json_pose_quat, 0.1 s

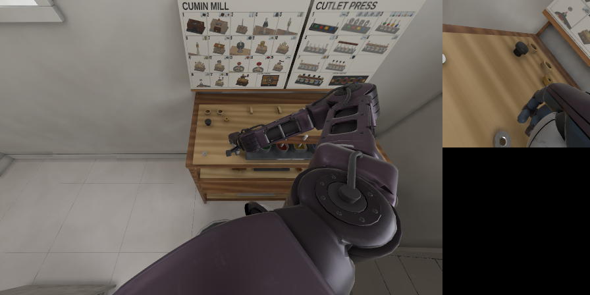R 403 -267 35, 0 0 -100, 99 -17 0, 22, tips 13 14 91, 14 61 91, 5 36 62, -8 34 55, -18 33 50. Base. Head -30 57. Camera 111 -38 609, 47 -27 -84, -50 -87 0
{"arm": {"position": [0.403, -0.267, 0.035], "rotation": [0.001, -0.765, -0.644, -0.001], "gripper": 0.022, "thumb": [0.013, 0.014, 0.091], "index": [0.014, 0.061, 0.091], "middle": [0.005, 0.036, 0.062], "ring": [-0.008, 0.034, 0.055], "little": [-0.018, 0.033, 0.050]}, "base": [0.000, 0.000, 0.000], "head": [-0.520, 0.999]}

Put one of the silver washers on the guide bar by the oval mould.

{"arm": {"position": [0.402, -0.267, 0.033], "rotation": [-0.001, -0.763, -0.646, -0.002], "gripper": 0.021, "thumb": [0.014, 0.016, 0.090], "index": [0.014, 0.063, 0.091], "middle": [0.005, 0.037, 0.062], "ring": [-0.008, 0.034, 0.056]}}
